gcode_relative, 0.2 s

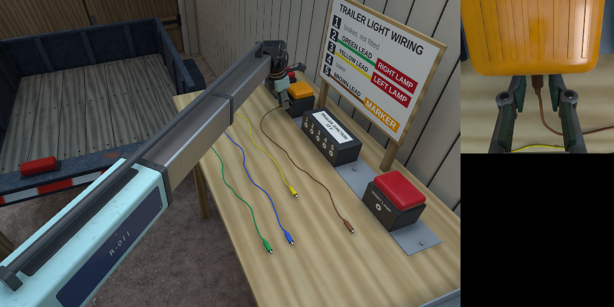R 1031 -289 907, 14 -22 -97, -85 -53 0, 27. Base. Camera 2 -325 1592, 71 18 -68, 22 -98 -3

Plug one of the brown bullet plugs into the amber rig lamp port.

G91 G1 X0.0 Y0.0 Z0.0 A0.0 B0.0 C0.0 S30.5
